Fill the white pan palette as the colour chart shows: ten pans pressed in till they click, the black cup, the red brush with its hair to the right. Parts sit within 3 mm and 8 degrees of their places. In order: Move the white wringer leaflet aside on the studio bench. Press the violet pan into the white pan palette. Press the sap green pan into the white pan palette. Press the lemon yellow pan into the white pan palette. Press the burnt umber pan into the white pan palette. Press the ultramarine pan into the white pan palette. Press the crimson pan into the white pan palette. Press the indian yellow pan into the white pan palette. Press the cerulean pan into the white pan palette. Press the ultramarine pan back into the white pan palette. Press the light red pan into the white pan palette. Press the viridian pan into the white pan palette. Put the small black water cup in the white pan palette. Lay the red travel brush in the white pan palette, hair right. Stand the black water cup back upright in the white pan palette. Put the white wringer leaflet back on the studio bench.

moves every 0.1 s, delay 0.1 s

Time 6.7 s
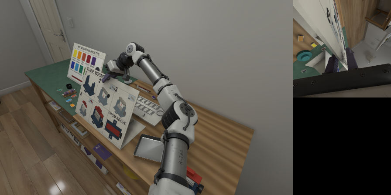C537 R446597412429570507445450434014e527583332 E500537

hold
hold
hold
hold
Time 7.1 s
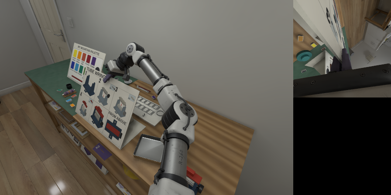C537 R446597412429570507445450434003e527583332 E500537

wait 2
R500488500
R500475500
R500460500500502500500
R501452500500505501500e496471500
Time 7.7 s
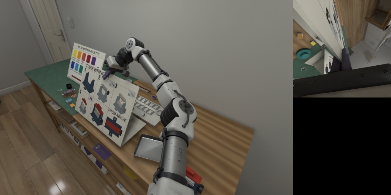C537 R446591412429570507444450434003e526580332 E500537

R504448499500507501500
R510449497500508501500
R519454494500509501500
R529461490500510501500
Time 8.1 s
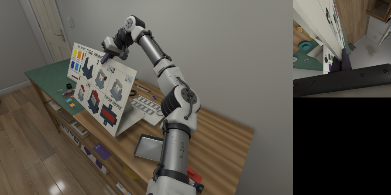C537 R449569412430570514438450440003e526568331 E500537

R538473486500510500500e538489483
R544483484500510500500e544494479
R547492483500511501500e546501478
R548496483500511501500e544505476
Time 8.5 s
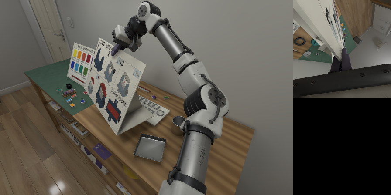C537 R465559406433570526429450451003e540563324 E500537

R548498482500511500500e542505473
R548499482499511500500e538504471
R548499482499512501500e536505470
R549500482499512501500e534505468
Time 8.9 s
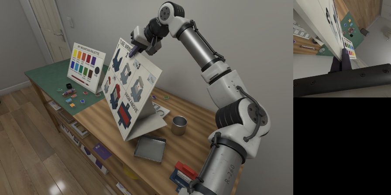C537 R486559399439570537421450464003e559565312 E500537

R549499482500511500500e531504467
R549499482500511500500e527503468
R548499482499511500500e525506467
R548500481499511501500e523505467
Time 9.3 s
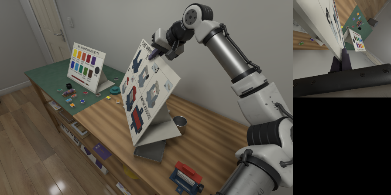C537 R507559391446570547416450478003e572567298 E500537

R548500481500510501500e521505467
R549499482500509500500e518506468
R549499481500509500500e515505471
R548499481500508501500e514506470
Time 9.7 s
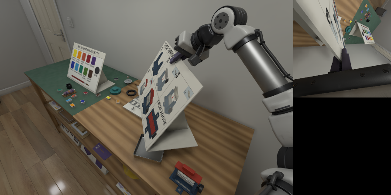C537 R527559383454570554414450491003e581569284 E500537

R548500481500506501500e512507472
R548500480500504500500e510507474
R547499480e508508477
R547499480e506507481
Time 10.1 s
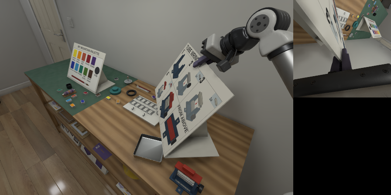C537 R548559375459570558413451498003e587572272 E500537

R547500481e505506483
R547500481500500501500e504506484
R546499480e504502483
R547500480500501501500
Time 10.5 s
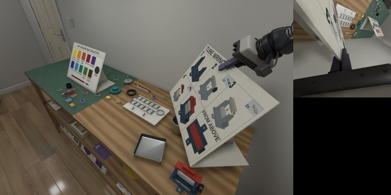C537 R568558367458570557413450497003e589574264 E500537

R546504480
R545511481
R540520483
R534530485e503517487
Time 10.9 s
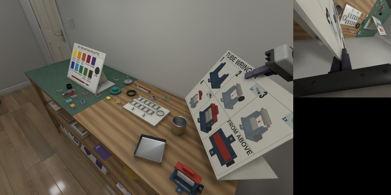C537 R588563359458570558413450498003e590578258 E500537

R524540490e502523486
R515546494e501527487
R507549497e499533490
R502547499e498530491
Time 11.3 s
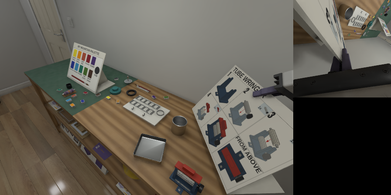C537 R597580355459570559413450498003e591587252 E500537

R499539499
R500528499
R499514499
hold
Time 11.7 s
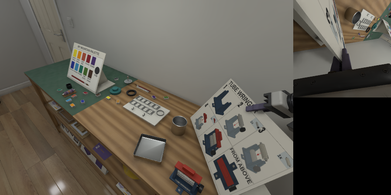C537 R597595355458570558413450498003e590599249 E500537

R500499500
hold
hold
R500500499
R500502499
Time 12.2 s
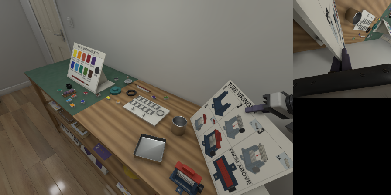C537 R597596355458570558413450498003e590599249 E500537

R500503500
R500503500499500501500
hold
hold
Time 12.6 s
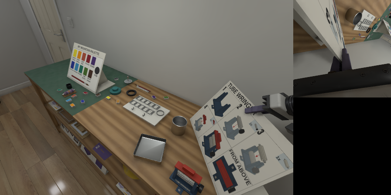C537 R597597355458570558414449498003e590600249 E500537

hold
R500499500500500501500
hold
hold
R500500500500500500500
R500500500500500500527
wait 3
